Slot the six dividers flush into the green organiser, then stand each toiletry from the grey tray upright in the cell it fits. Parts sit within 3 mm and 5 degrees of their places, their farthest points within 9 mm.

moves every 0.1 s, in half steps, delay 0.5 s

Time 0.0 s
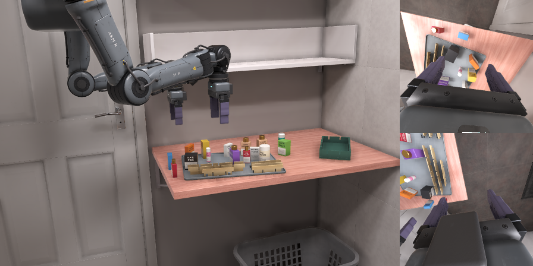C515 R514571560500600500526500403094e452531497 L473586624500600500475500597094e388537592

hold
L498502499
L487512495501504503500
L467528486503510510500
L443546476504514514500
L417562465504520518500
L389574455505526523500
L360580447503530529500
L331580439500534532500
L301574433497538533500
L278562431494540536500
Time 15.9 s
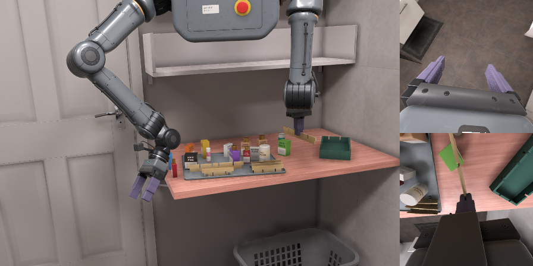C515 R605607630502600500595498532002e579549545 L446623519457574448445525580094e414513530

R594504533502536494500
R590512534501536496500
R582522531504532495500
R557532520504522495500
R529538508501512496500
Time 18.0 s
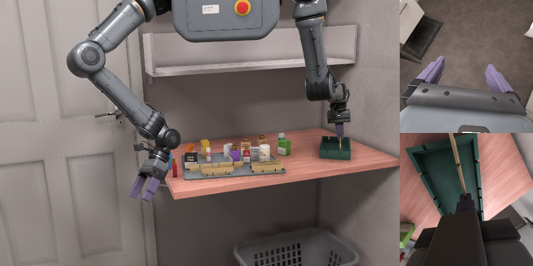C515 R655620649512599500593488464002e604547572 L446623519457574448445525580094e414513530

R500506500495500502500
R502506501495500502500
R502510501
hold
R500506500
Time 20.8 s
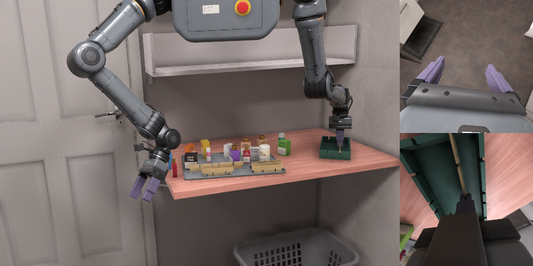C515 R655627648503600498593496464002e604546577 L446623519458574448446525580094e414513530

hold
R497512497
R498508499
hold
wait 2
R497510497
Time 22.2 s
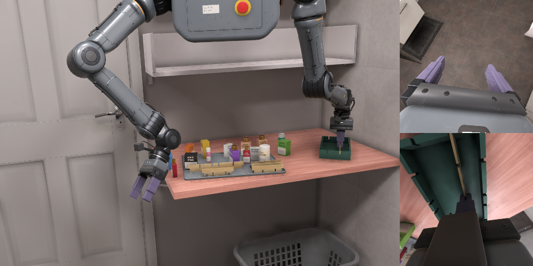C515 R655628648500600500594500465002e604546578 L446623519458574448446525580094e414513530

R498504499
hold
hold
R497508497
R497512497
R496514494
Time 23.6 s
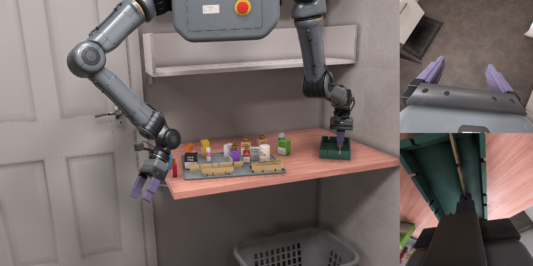C515 R655628648500600500593500464002e604546578 L446623519458574448446525580094e414513530

hold
hold
R500502500497500501500
R500500500500500500510
R502500501500500500507
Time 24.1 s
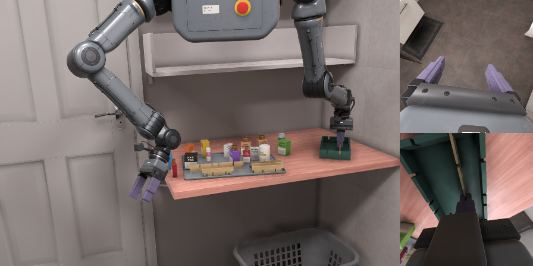C515 R655628648500600500593500464002e604546578 L446623519458574448446525580094e414513530

hold
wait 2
R500500500
R498498499
R498486499
R500476500
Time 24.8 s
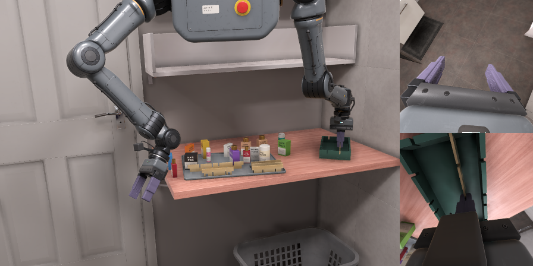C515 R655628648500600500593500464002e604546578 L446623519457574448445525580094e414513530

R500476500
R500484500
hold
R500498500
R500500500500500500492
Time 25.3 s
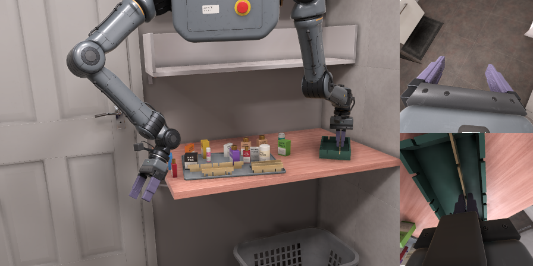C515 R655626648500600500593500464008e604546578 L446623519457574448445525580094e414513530

hold
hold
hold
hold
R500504500
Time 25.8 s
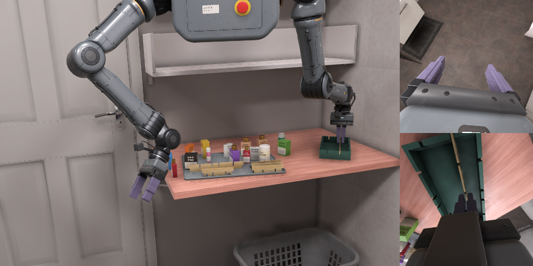C515 R655622648500600500593500464008e603547578 L446623519457574448445525580094e414513530

R500508500
R498510499
R497508497
R495508496
R494512494
R494516494
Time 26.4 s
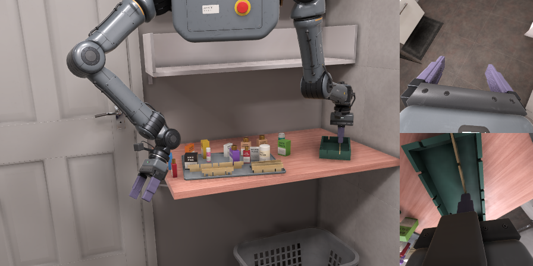C515 R655623648500600500593500464000e603547578 L446623519457574448445525580094e414513530

R493520491
R491524490
R489526488
R488528487
R489526488
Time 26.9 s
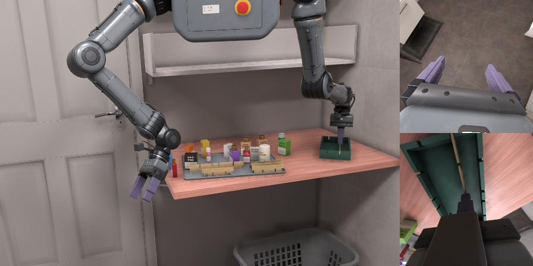C515 R655624648500600500593500464000e603547577 L446623519458574448446525580094e414513530

R494516494
R498504499
R500502500
hold
hold
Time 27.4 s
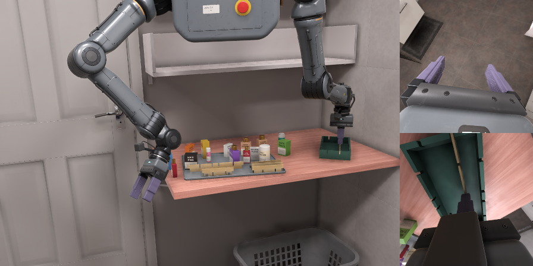C515 R655624648501600501593500464000e603547577 L447624520458574448446525580094e414513530

R498506499
R497510497
R496514494
R494516494
R491520490
R489524488
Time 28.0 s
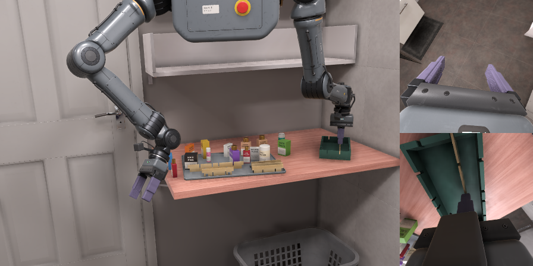C515 R655624648500600500593500464000e603547578 L446623519457574448446525580094e414513530

R488528487
R486532485
hold
R488530485497498501500
R492518493
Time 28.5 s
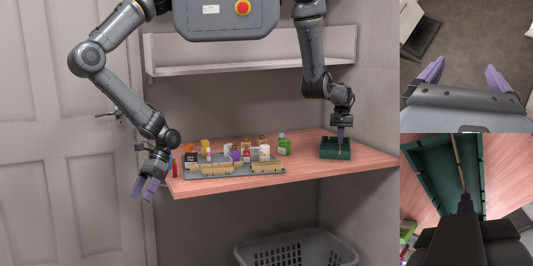C515 R655624648500600501593500464000e603547577 L447624520458574448446525580094e414513530

R498506499
R500502500499500502500
hold
hold
R497506497
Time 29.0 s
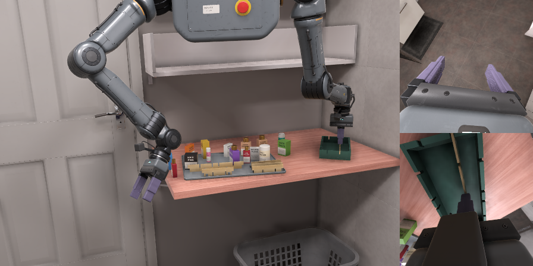C515 R655624648501600501594499465000e602547576 L447624520458574448446525580094e414513530

R495510496
R494516494
R493520491
R489524488
R488528487
R486532485497498501500
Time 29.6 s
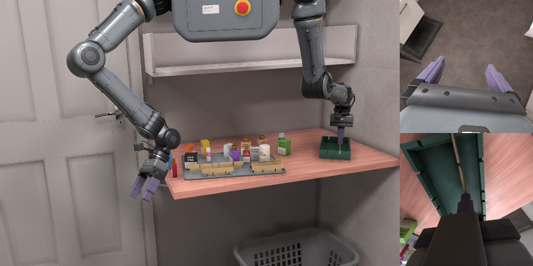C515 R655624648500600500594500465000e603547577 L446623519457574448446525580094e414513530

R485536482
R483538481
R484534484
R491520490
R499506497
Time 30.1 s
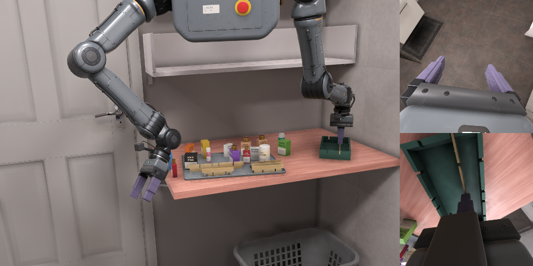C515 R655624648501600501594500465000e602547576 L447624520458574448446525580094e414513530

R500502500
hold
hold
R496484499500500500518
R489468496
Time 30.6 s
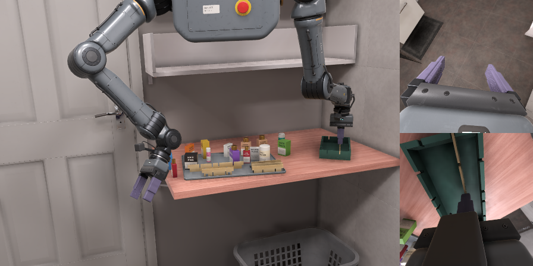C515 R655624648501600501594499465000e603547577 L447624520458574448446525580094e414513530

R460466488500506500500
R428474477500514500500
R406482471500518500500
R399486469500522500500
R397486468500524500500
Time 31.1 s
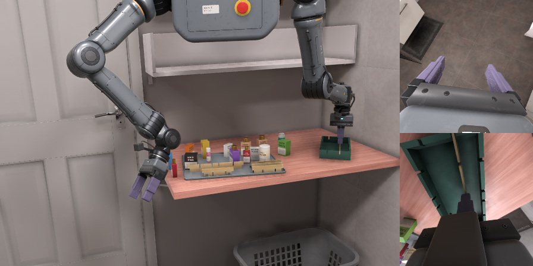C515 R655623648500600500594500465000e603547577 L446623519457574448445525580094e414513530

R399486469499524502500
R399486469499524502500
R399486469500524500500
R399488469500522500500
R399488469499522502500
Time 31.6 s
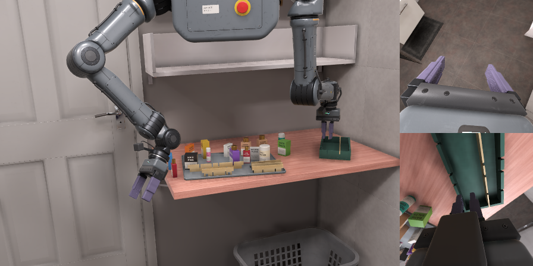C515 R635615642501600500589500454018e589550565 L446623519457574448445525580094e414513530

R399486469499524502500
R401486469500524500500
R400486471500522500500
R398486471499522502500
R398488471499524502500e537494490
